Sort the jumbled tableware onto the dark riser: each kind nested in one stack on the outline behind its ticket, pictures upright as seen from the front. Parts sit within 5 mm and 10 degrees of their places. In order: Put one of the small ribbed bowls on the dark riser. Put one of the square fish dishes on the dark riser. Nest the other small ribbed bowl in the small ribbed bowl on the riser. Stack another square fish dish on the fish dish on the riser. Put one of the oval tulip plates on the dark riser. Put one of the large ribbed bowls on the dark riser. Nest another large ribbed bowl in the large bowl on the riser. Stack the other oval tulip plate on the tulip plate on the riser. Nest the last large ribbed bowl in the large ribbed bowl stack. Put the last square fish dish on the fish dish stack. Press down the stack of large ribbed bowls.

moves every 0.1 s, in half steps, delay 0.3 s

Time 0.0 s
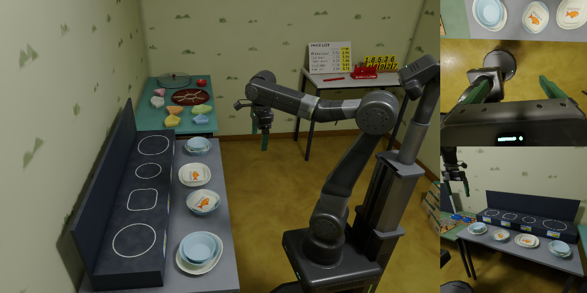C533 R535655495500600500482500598110e606595436

hold
B500498500
B501491499
R500500500 B502482497
B503472496
B503464495
B504456494
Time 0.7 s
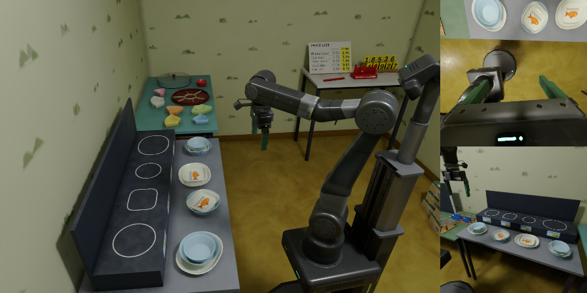C533 R535654496500600500482500598110e606595437

B505450493
B505444493
B505439492
B506434491
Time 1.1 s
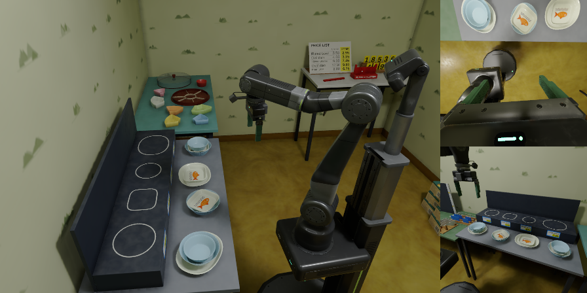C533 R532654511500600500483500599110e602595451

B506432490
B506431490
B506431491
B506431491
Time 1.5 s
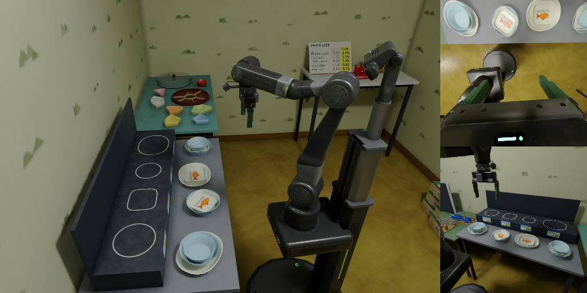C533 R525655542500600500486500599110e595595477

B506434491
B506437491
B506442492
B505448493
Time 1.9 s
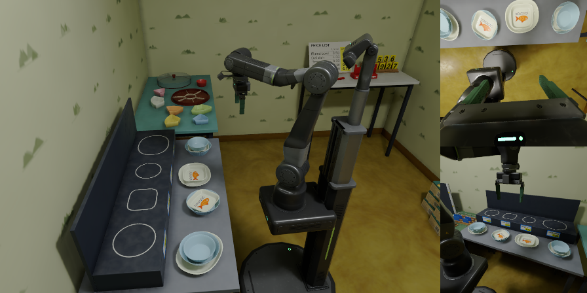C533 R521655570500600500489500599110e588595506

B504455494
B503462495
B503470496
B502478497
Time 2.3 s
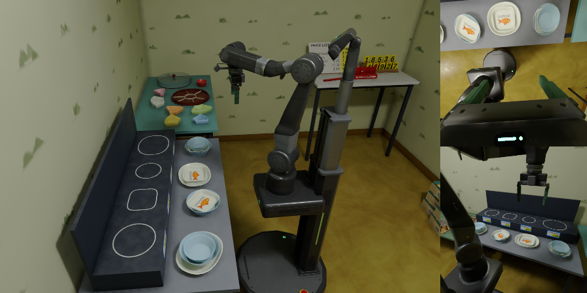C533 R516655600500600500491500600110e582595531

B501488498
hold
hold
hold
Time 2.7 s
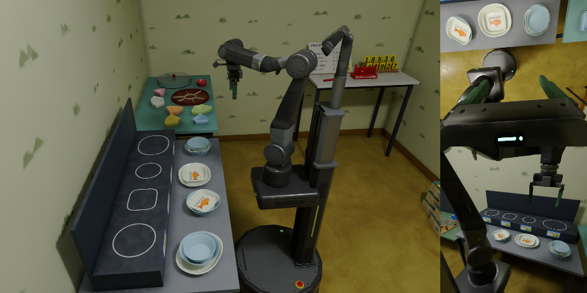C533 R515655612500600500492500600110e580595545

hold
R498500501
hold
hold
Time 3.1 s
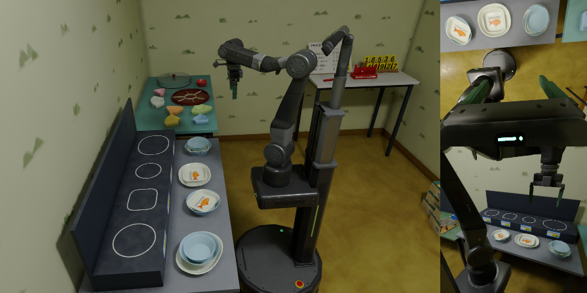C533 R515655612500600500493500600110e580595546

R499502498
R500514500e500514500
R500532500e500532500
R500544497e500542500
R500550497e500542500
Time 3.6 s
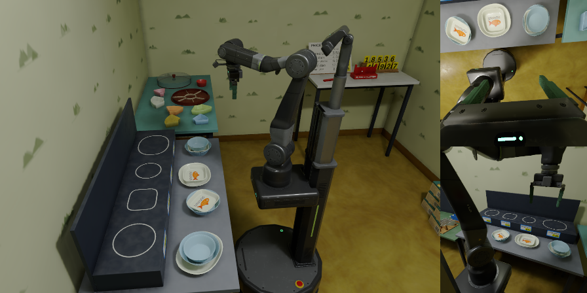C533 R515655612500600500493500600110e580595546

R500548500e500542500
R500540500e500542500
R499526498e500540500
hold
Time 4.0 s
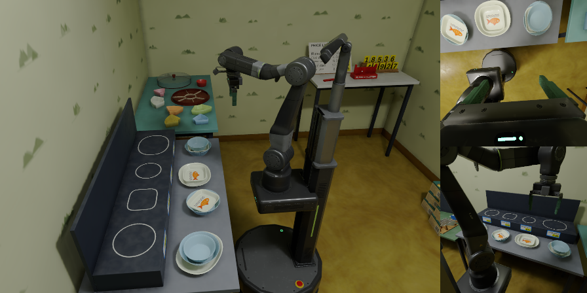C533 R515665612500600500493500600110e580603546

hold
hold
hold
hold
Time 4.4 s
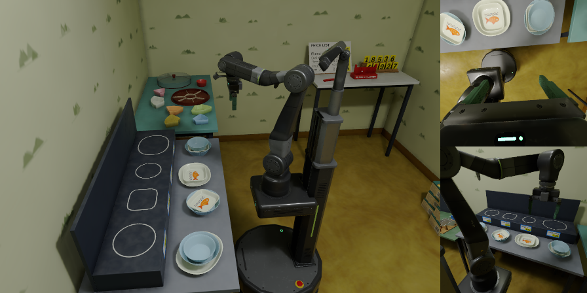C533 R515670612500600500493500600110e579611546

R492520512497508502460
R481542525492514503460
R471562538488520504460
R465572546487526506500
R461580551487530506460
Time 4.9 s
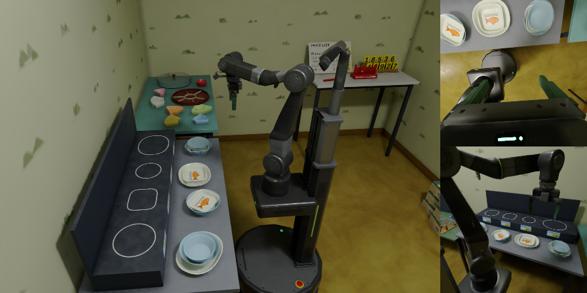C533 R515670612500600500493500600110e578610547

R460584552485532507460
R459586555485532507460
R459586555485532507474
R458586554486532508500
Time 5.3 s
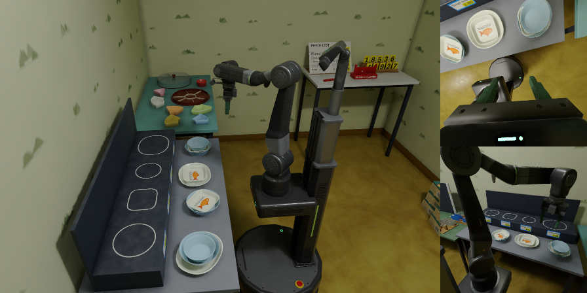C533 R507686623495599490513511599060e566610557

R457584555486530508500
R458582556486530508500
R459584555485532507500
R459584555485532507500
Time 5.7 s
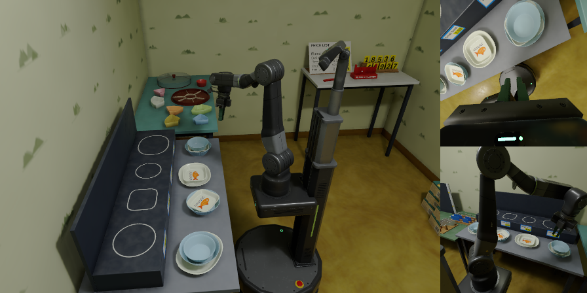C533 R498705635486597480535524591013e551613573

R458582554486532508500
R461578551486530508500
R464570549488528507500
R470558539489522506500
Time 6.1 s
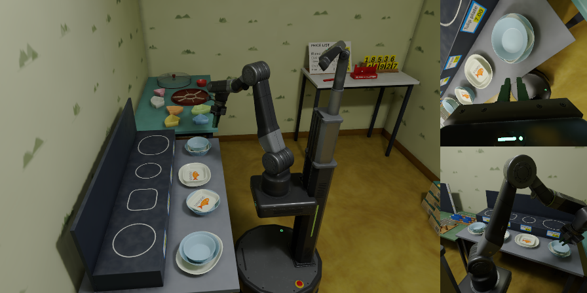C533 R489724647476593473553536577013e539621592

R477546529494518505500
R488526517497510502500
R495508507
hold
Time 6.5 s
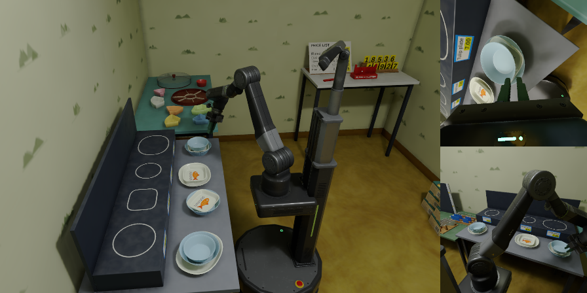C533 R481740657466589469565546560013e532631607

hold
hold
hold
hold
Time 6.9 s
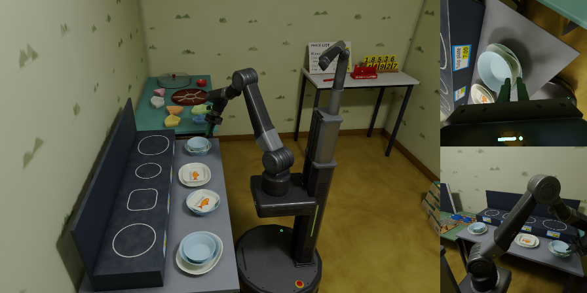C533 R479743660464588469568547557013e530634610

R502498496
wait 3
R495502494
R490506487
R490512487
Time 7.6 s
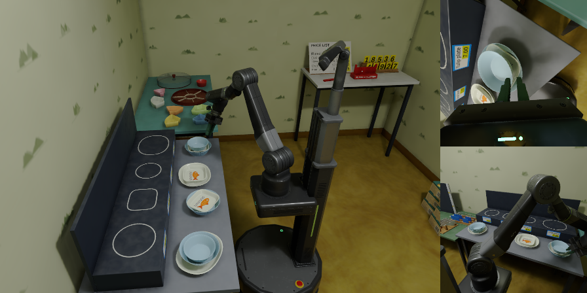C533 R479743660464588469567547557013e530634610

R493516491
R491520492
R490522490
R493518491
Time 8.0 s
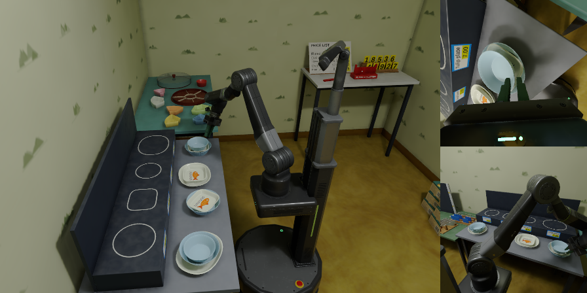C533 R477745658464588469567547557013e529634609

R494514492
hold
R500502497
hold
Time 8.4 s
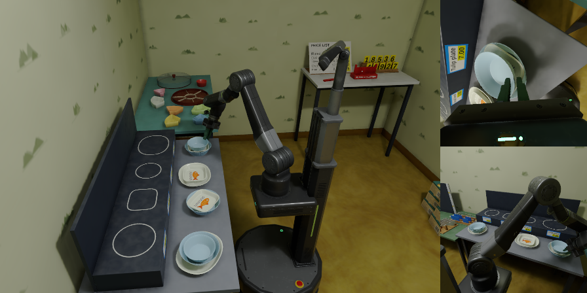C533 R475749656464588469568547557013e527636610

hold
R502498499500500500487
hold
hold
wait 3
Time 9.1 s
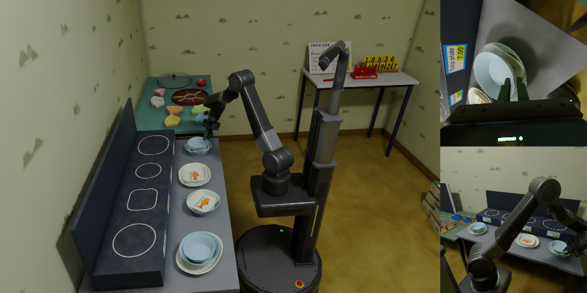C533 R475751656464588469568547557013e526636610

R502494499
R502476499
R500452497
R499428496
